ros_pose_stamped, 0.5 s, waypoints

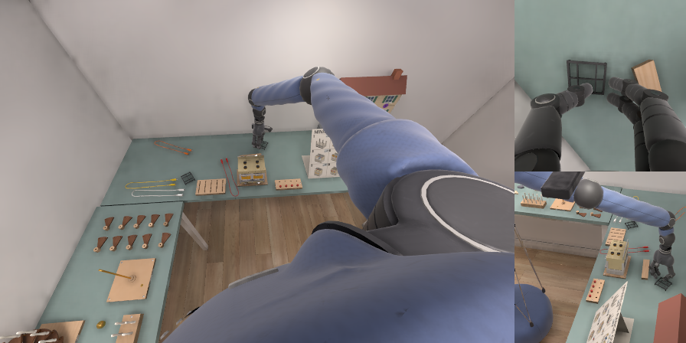R 924 -505 40, -1 0 -100, -62 79 0, 26, tips 0 -25 177, 15 24 178, -15 23 178. Base. Camera 125 -45 934, 53 -29 -80, -49 -87 0
pose: {position: {x: 0.9245, y: -0.5054, z: 0.0397}, orientation: {x: 0.327, y: -0.945, z: 0.001, w: 0.004}}
gripper: {position: 0.0259}
thumb: {thumb_x: 0.0000, thumb_y: -0.0249, thumb_z: 0.1766}
index: {index_x: 0.0152, index_y: 0.0237, index_z: 0.1782}
middle: {middle_x: -0.0152, middle_y: 0.0233, middle_z: 0.1782}
base: {forward: 0.0000, left: 0.0000, turn_left: 0.000}

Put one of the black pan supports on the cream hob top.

pose: {position: {x: 0.9254, y: -0.5053, z: 0.0245}, orientation: {x: 0.327, y: -0.945, z: 0.001, w: 0.004}}
gripper: {position: 0.0254}
thumb: {thumb_x: 0.0000, thumb_y: -0.0256, thumb_z: 0.1763}
index: {index_x: 0.0152, index_y: 0.0232, index_z: 0.1775}
middle: {middle_x: -0.0152, middle_y: 0.0236, middle_z: 0.1782}
